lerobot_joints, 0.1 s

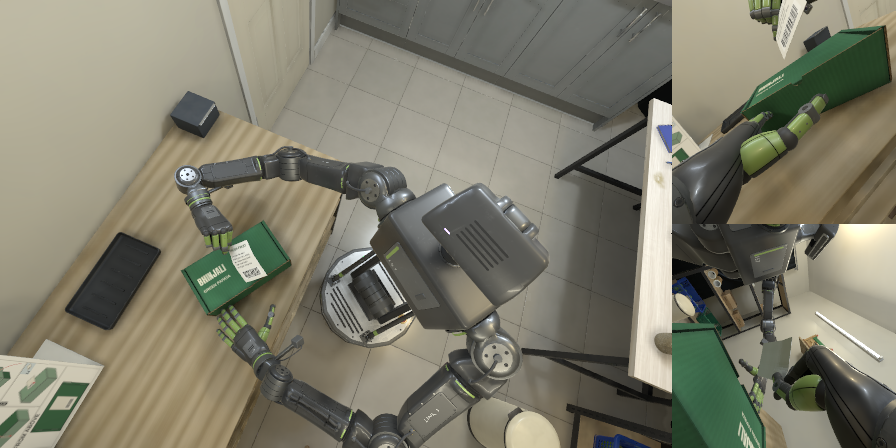R joints 33 51 -9 71 133 -99 -107, 462 -312 1025, 32 72 -62, -39 70 60, 0, tips 32 58 114, 19 38 119, 6 46 62, -10 43 56, -22 42 50. L joints 65 16 -82 75 89 -36 -23, 508 -106 865, 0 -26 -97, -32 91 -25, 75, tips 111 -58 58, 27 -144 96, 4 -153 102, -18 -145 97, -40 -123 85. Torso joints 435. Base. Camera 362 -26 1885, -23 -23 -94, -86 51 9
{"right_j1.pos": 33.4, "right_j2.pos": 50.6, "right_j3.pos": -9.4, "right_j4.pos": 71.1, "right_j5.pos": 132.9, "right_j6.pos": -99.2, "right_j7.pos": -107.4, "right_grip.pos": 0, "right_thumb_x.pos": 32.2, "right_thumb_y.pos": 58.0, "right_thumb_z.pos": 114.1, "right_index_x.pos": 19.2, "right_index_y.pos": 37.7, "right_index_z.pos": 119.0, "right_middle_x.pos": 6.4, "right_middle_y.pos": 45.5, "right_middle_z.pos": 62.1, "right_ring_x.pos": -10.1, "right_ring_y.pos": 43.4, "right_ring_z.pos": 55.8, "right_little_x.pos": -22.3, "right_little_y.pos": 41.6, "right_little_z.pos": 50.3, "left_j1.pos": 64.9, "left_j2.pos": 15.9, "left_j3.pos": -82.4, "left_j4.pos": 75.5, "left_j5.pos": 89.0, "left_j6.pos": -36.2, "left_j7.pos": -22.8, "left_grip.pos": 78, "left_thumb_x.pos": 110.6, "left_thumb_y.pos": -58.4, "left_thumb_z.pos": 57.6, "left_index_x.pos": 26.9, "left_index_y.pos": -143.6, "left_index_z.pos": 96.5, "left_middle_x.pos": 4.1, "left_middle_y.pos": -152.7, "left_middle_z.pos": 102.4, "left_ring_x.pos": -18.1, "left_ring_y.pos": -144.5, "left_ring_z.pos": 97.4, "left_little_x.pos": -40.2, "left_little_y.pos": -123.0, "left_little_z.pos": 84.6, "t1.pos": 434.5, "forward.pos": 0.0, "left.pos": 0.0, "turn_left.pos": 0.0}

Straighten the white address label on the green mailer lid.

{"right_j1.pos": 33.4, "right_j2.pos": 50.6, "right_j3.pos": -9.2, "right_j4.pos": 70.9, "right_j5.pos": 132.8, "right_j6.pos": -99.4, "right_j7.pos": -107.9, "right_grip.pos": 1, "right_thumb_x.pos": 19.7, "right_thumb_y.pos": 64.2, "right_thumb_z.pos": 111.5, "right_index_x.pos": 22.0, "right_index_y.pos": 23.7, "right_index_z.pos": 109.7, "right_middle_x.pos": 6.5, "right_middle_y.pos": 45.5, "right_middle_z.pos": 62.0, "right_ring_x.pos": -10.4, "right_ring_y.pos": 42.7, "right_ring_z.pos": 56.0, "right_little_x.pos": -22.0, "right_little_y.pos": 41.6, "right_little_z.pos": 50.1, "left_j1.pos": 65.0, "left_j2.pos": 11.9, "left_j3.pos": -81.9, "left_j4.pos": 71.2, "left_j5.pos": 89.4, "left_j6.pos": -36.4, "left_j7.pos": -24.4, "left_grip.pos": 77, "left_thumb_x.pos": 109.6, "left_thumb_y.pos": -59.4, "left_thumb_z.pos": 57.6, "left_index_x.pos": 26.6, "left_index_y.pos": -143.3, "left_index_z.pos": 97.0, "left_middle_x.pos": 4.7, "left_middle_y.pos": -152.9, "left_middle_z.pos": 101.7, "left_ring_x.pos": -18.0, "left_ring_y.pos": -144.5, "left_ring_z.pos": 97.4, "left_little_x.pos": -40.3, "left_little_y.pos": -122.9, "left_little_z.pos": 84.7, "t1.pos": 434.5, "forward.pos": 0.0, "left.pos": 0.0, "turn_left.pos": 0.0}
